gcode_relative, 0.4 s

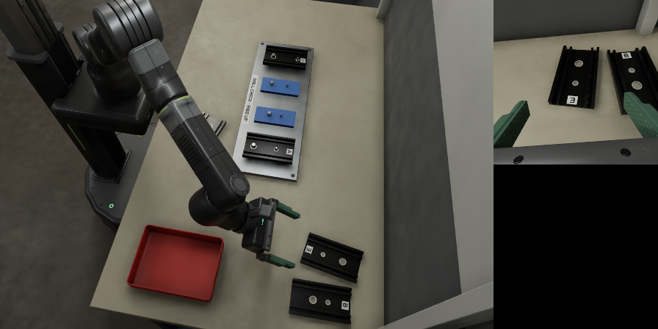R 673 -450 84, 80 2 -60, 2 -100 -1, 110. Base. Camera 622 -753 929, -9 49 -87, 98 18 0

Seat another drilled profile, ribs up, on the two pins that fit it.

G91 G1 X32.4 Y-76.6 Z-9.2 A-0.1 B-1.1 C0.1 S109.6
